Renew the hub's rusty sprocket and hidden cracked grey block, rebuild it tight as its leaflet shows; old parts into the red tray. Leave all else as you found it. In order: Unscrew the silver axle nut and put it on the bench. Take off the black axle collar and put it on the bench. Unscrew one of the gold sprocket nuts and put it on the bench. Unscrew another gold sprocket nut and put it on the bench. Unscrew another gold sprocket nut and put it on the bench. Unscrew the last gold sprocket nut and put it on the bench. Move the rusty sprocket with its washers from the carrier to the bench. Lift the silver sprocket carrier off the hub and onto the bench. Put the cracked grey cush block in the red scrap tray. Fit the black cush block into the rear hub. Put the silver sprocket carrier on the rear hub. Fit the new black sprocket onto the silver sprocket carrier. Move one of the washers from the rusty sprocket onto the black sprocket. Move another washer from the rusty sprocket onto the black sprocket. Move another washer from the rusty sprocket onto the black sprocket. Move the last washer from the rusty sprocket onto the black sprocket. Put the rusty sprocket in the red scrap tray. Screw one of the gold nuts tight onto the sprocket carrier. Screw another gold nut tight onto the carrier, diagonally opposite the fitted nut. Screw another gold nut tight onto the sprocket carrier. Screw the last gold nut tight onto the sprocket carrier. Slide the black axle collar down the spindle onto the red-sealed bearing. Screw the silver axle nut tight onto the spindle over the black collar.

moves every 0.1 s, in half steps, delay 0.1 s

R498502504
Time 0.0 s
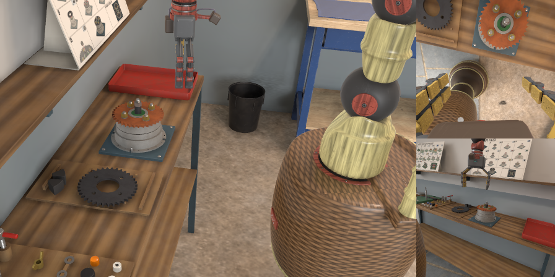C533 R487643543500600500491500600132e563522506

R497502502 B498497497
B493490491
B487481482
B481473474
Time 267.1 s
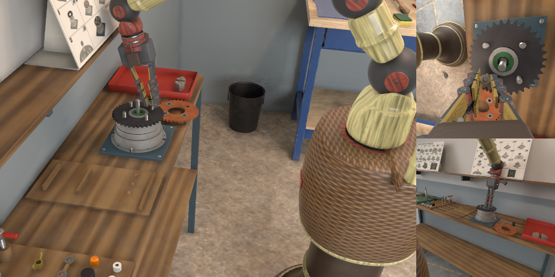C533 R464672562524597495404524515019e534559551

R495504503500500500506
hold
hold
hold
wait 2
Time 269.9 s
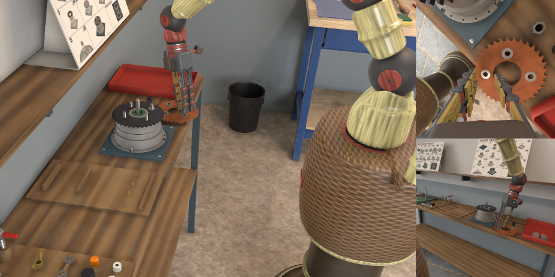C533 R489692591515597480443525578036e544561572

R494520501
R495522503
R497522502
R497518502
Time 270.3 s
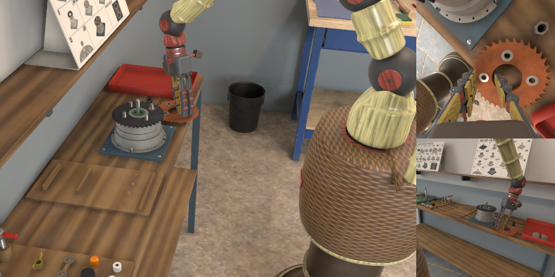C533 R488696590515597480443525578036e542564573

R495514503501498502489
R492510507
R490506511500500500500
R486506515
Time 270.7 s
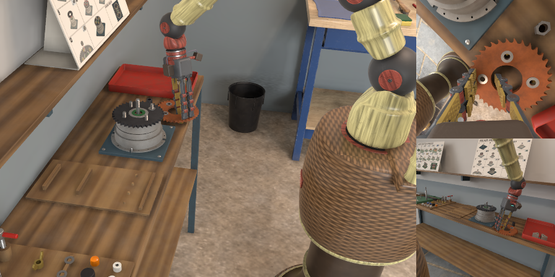C533 R488697591514597480442524578036e542564573

R484506516
R488508512
R492510507
R496512505
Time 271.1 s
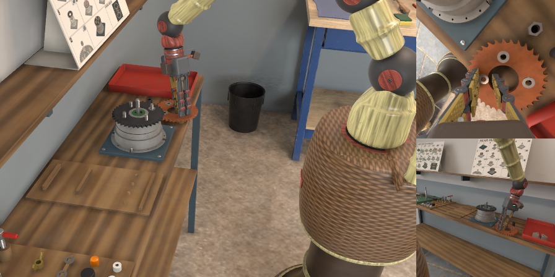C533 R486697593515597480442525578026e541566574

hold
hold
R495512503500500500493
hold
hold
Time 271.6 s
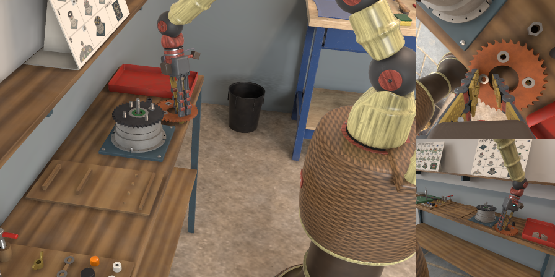C533 R486697593515597479442525578026e541566575

hold
hold
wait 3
R496510505
R496504505
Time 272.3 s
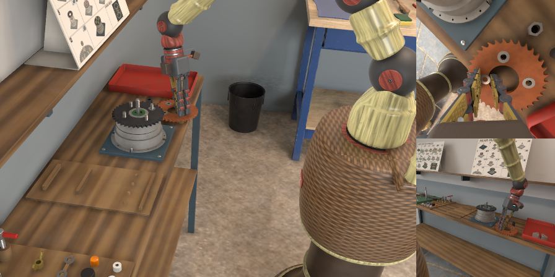C533 R486697593515597479442526578019e541566575

R496500505
R497494502
R497490502
R497490502
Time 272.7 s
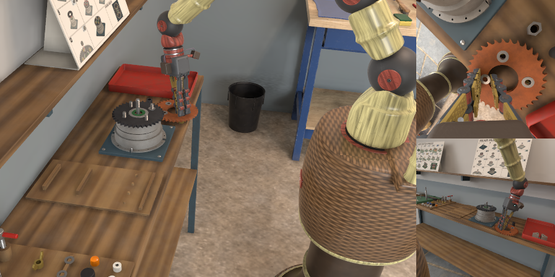C533 R486695593515597480442525578019e542565574

hold
R495502503
hold
hold
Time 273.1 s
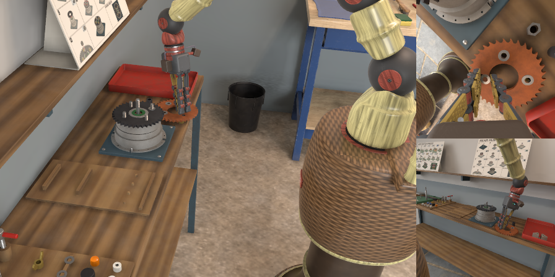C533 R487694593515597480442525578019e542564574

hold
R497498502
R497492502
R495480503
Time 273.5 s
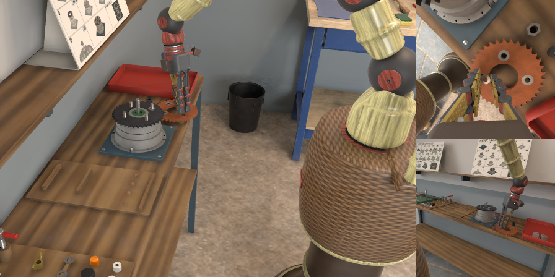C533 R487693593515597480442525578019e543563574

R495470503
R494458501500502500500
R491452496500504500500
R486446485500510500500
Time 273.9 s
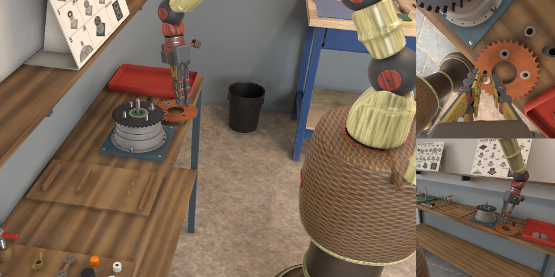C533 R486684592514597480443524579019e545558572

R481442476499514498500
R477440465499518498500
R471442456499522498500
R466448448499528498500
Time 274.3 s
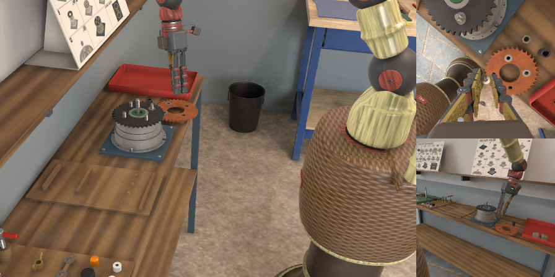C533 R481669583511597478457524587019e549550566

R464454444499530498500
R461462439500532500500
R461470435498534501500
R461482435497534499500
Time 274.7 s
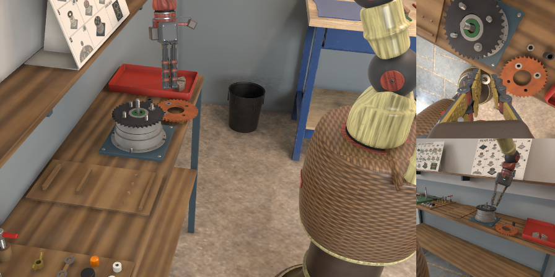C533 R475661570506597477476524594019e550545559

R462492437497534499500
R461500439498532501500
R465502442500530500500
R469504449500526500500
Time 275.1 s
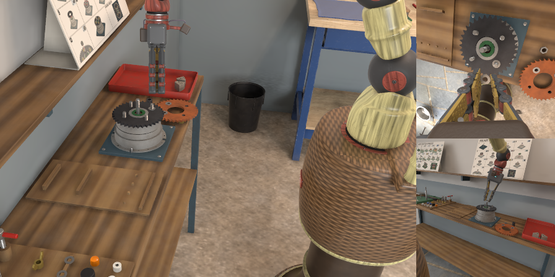C533 R467659556500597476500524597019e550544552

R473506458498524501500
R478512467498518501500
R483520475497512499500
R487530487499508498500
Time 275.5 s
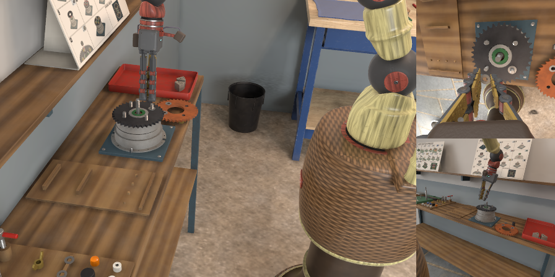C533 R463662548497597476514525596019e548544549

R491536496500504500500
R496538500
R497534502
R497526502
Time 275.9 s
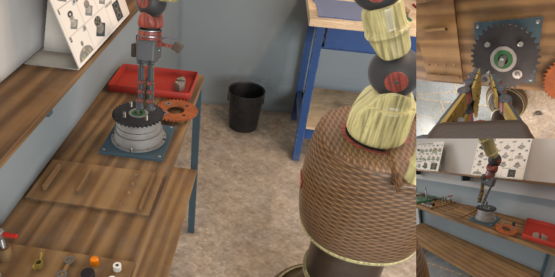C533 R463668547496597476515524596019e546547549

R495518503
R495512503
hold
hold
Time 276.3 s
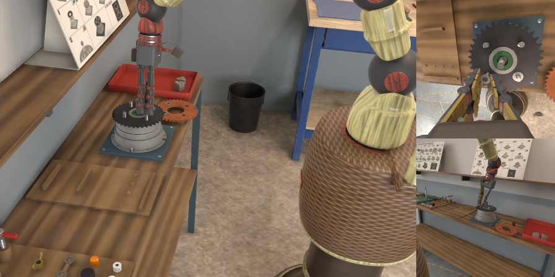C533 R463670547496597476515524596019e545547549

hold
R497506502
hold
R497508502
R497508502
R497508502
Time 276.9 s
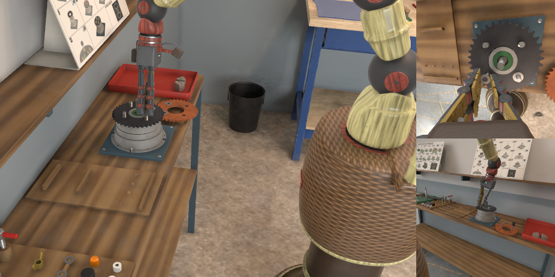C533 R463671547496597476515524596019e545548549

R497508502
R497508502
hold
R495506503
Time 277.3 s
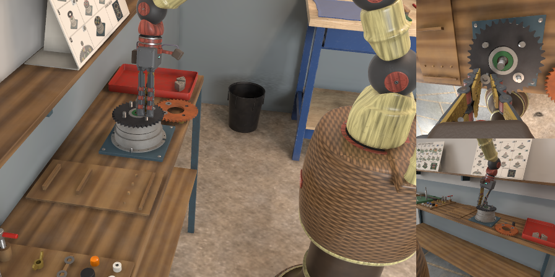C533 R463672547496597476515524596019e545548549

hold
hold
hold
R497504502500500500506
hold
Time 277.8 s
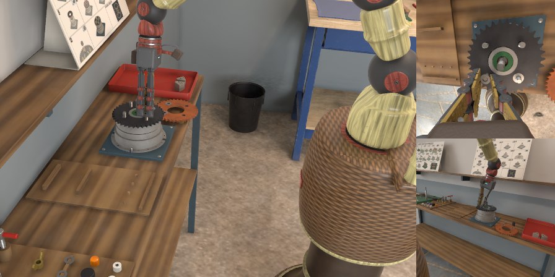C533 R463672547496597476515524596019e545548549

hold
hold
hold
hold
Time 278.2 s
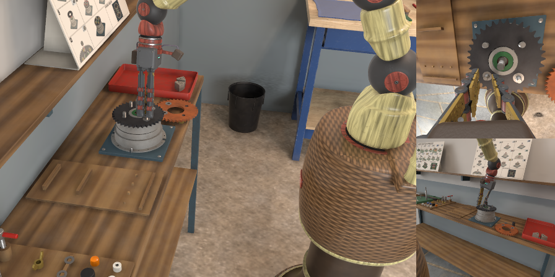C533 R463672547496597476515524596025e545548549

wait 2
R497494502
R498482504499500498511
R498464508
R499452517500502500500
R503458540500506500500
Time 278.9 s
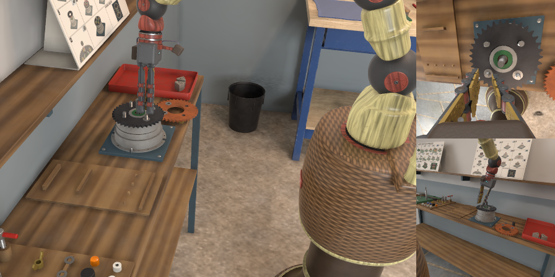C533 R463666548496597476515525596025e548545549

R513478564501512497500
R519512586501528497500
R519536598503542498500
R522556599503552498500
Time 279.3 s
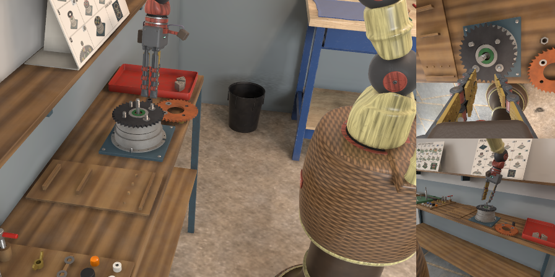C533 R467663563493597477530524592036e551544556

R522564594502556499500
R520576588500554500500
R518584580500548500500
R513584569500542500500
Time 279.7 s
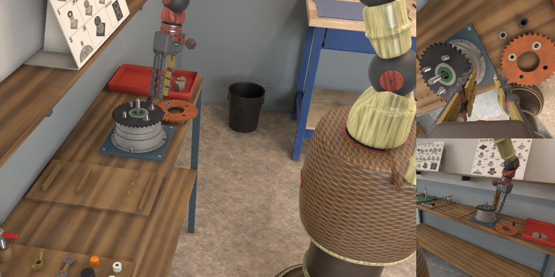C533 R473677582485597482564524573036e551550566

R510576555500534500500
R504556535500522500500
R501534518503510501500
R497516507
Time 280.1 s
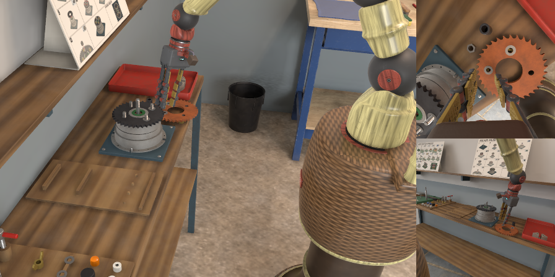C533 R475690592481597484578524558036e550555571

hold
R497504502500500500500
hold
hold
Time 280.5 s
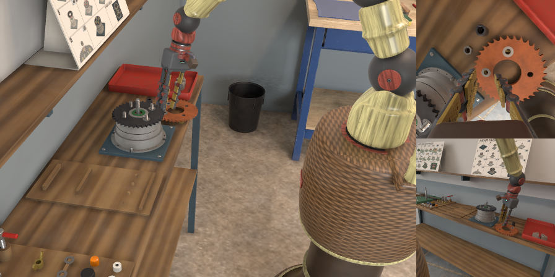C533 R476691592481597485578524558036e550555571

R492510507
R491516508499502498500
R491522508
R492524507
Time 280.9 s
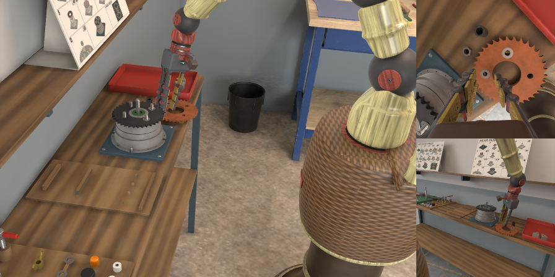C533 R475693593481597485579524557036e548557572

R496524505
R496522505
R498516504
R499512505500500500489
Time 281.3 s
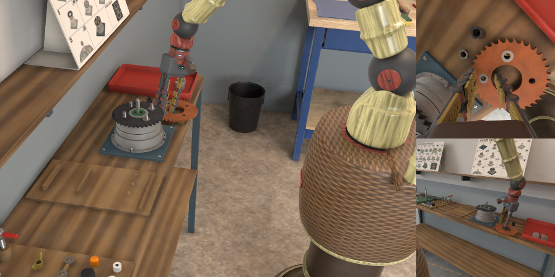C533 R475697593481597485579524557036e547560573

R505508509
R510508513
R509508511
R505508509
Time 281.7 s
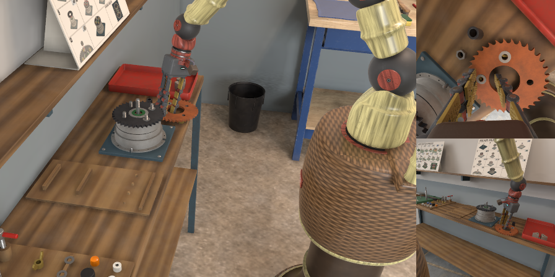C533 R476697595480597485578525557035e549559574

R500510504
R497512502
R496514500
hold
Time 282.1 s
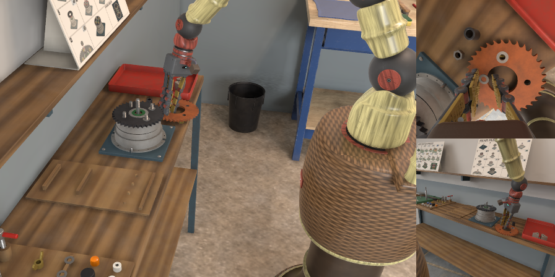C533 R477697595480597485578525557025e548559574

hold
R497514502501500497493
hold
hold
hold
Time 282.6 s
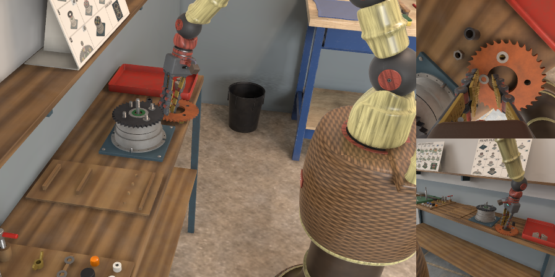C533 R477697595480597485578525557024e548559574

hold
hold
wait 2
R499510503
R499506503
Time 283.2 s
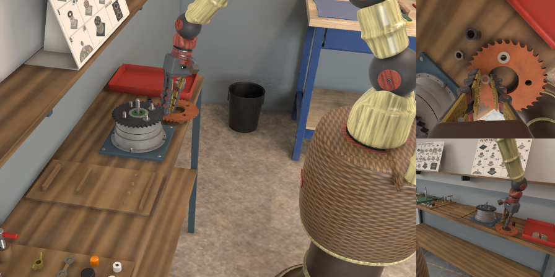C533 R476697595480597485578525557019e548559574

R498500501
R498494501
R497490502
R497492502
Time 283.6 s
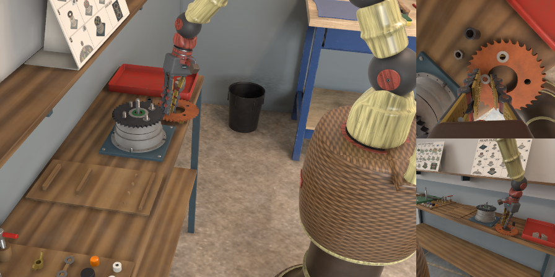C533 R477695595481597485578524557019e549558573

R495498503
hold
hold
hold
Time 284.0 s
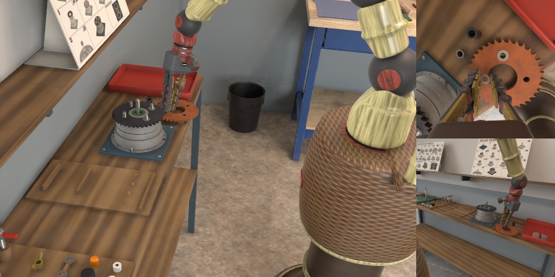C533 R477694595481597485578524557019e549558573

hold
R497498502
R497490502
R495480503
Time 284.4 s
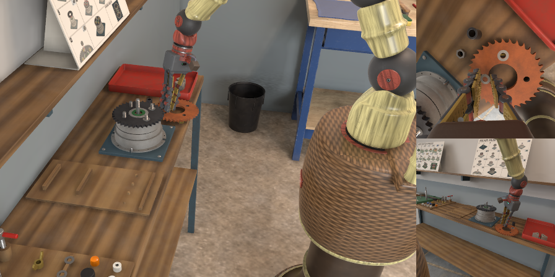C533 R477693595481597485578524557019e550557573

R495470503
R496460500500502500500
R492452495500506500500
R486446485499510498500
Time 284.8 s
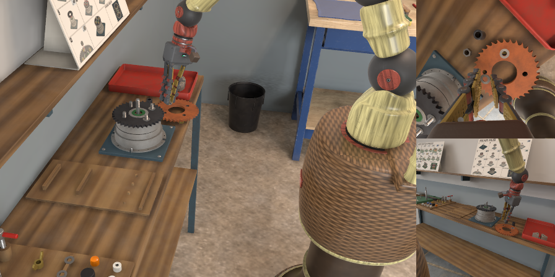C533 R477684594480597486579524556019e553551570

R478440476499514498500
R471440464499518498500
R466442455499522498500
R462448448499526498500
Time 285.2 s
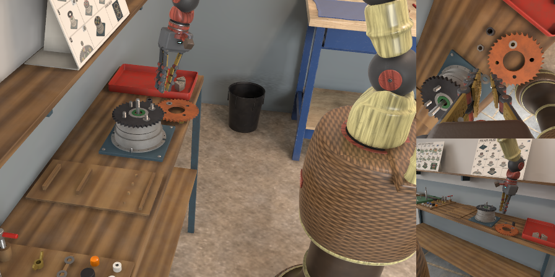C533 R470668585479597489587524542019e556544563

R457452444500530500500
R456464438500532500500
R454472435500532500500
R453486433497532499500
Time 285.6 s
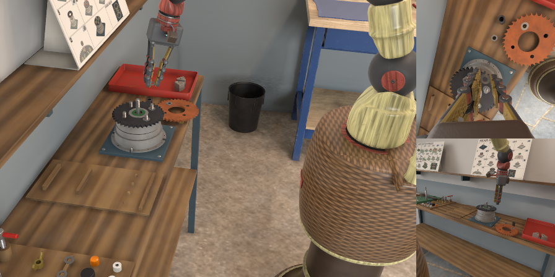C533 R463661572477597495594524523019e556539553

R454496435497534499500
R457502437500532500500
R458502441500530500500
R462502448498526501500
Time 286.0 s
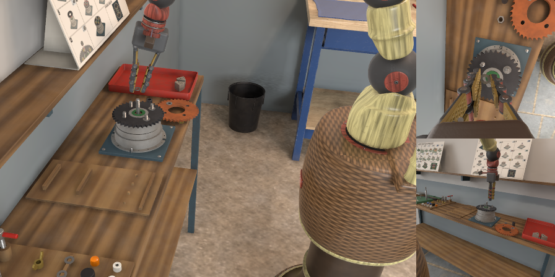C533 R454660558477597500597523500019e552539545

R467504457498522501500
R475512466500518500500
R480522475500514500500
R486532485500508500500
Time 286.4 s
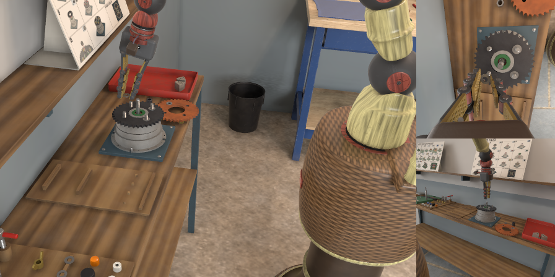C533 R448661550476597503596524486019e549541541

R490536495
R494538501
R497536502
R498528501
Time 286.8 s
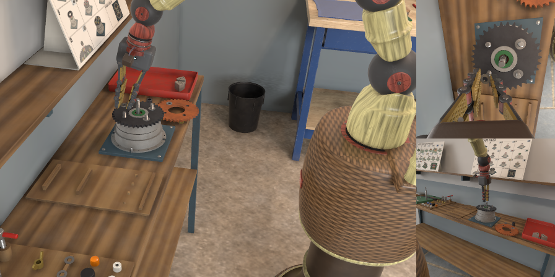C533 R447668548477597504596524485019e546544541

R497518502
R498510504499502498500
hold
hold
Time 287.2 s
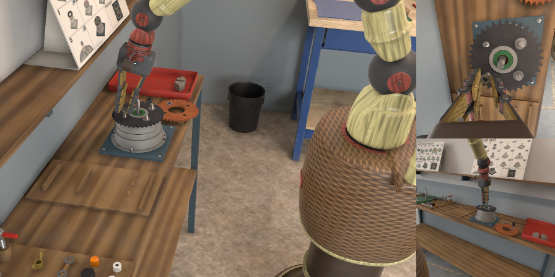C533 R447670548477597503596524484019e545545541

hold
R498506504
hold
R498508504
R496510505
R496510505
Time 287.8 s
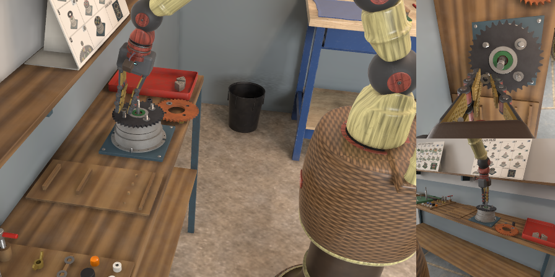C533 R447671549477597503596524484019e545546541

R495510503
R497510502
hold
R499508503
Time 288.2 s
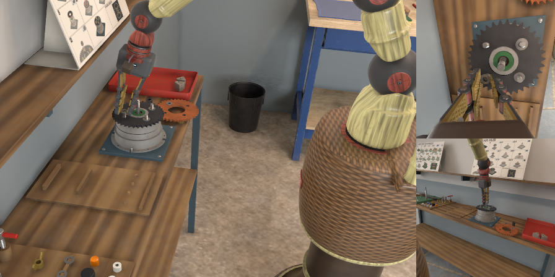C533 R447672549477597503596523484019e544546541

hold
R498506504
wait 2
R498504504500500500506
hold
